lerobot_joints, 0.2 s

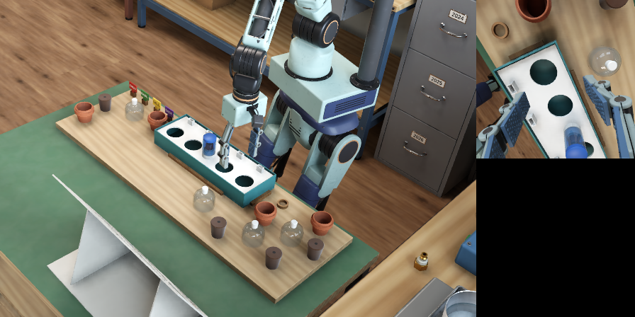R joints -18 25 17 106 -10 50 -55, 430 239 151, 0 -1 -100, 100 8 0, 79. Torso joints 424. Base. Camera 1220 1326 1230, -46 -63 -63, -84 53 9
{"j1.pos": -17.6, "j2.pos": 25.1, "j3.pos": 16.8, "j4.pos": 106.3, "j5.pos": -9.7, "j6.pos": 50.2, "j7.pos": -55.2, "grip.pos": 57, "t1.pos": 424.0, "forward.pos": 0.0, "left.pos": 0.0, "turn_left.pos": 0.0}

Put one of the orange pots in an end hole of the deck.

{"j1.pos": -23.7, "j2.pos": 28.8, "j3.pos": 16.1, "j4.pos": 102.4, "j5.pos": -10.5, "j6.pos": 50.1, "j7.pos": -45.2, "grip.pos": 58, "t1.pos": 424.0, "forward.pos": -0.1, "left.pos": 0.0, "turn_left.pos": 0.0}
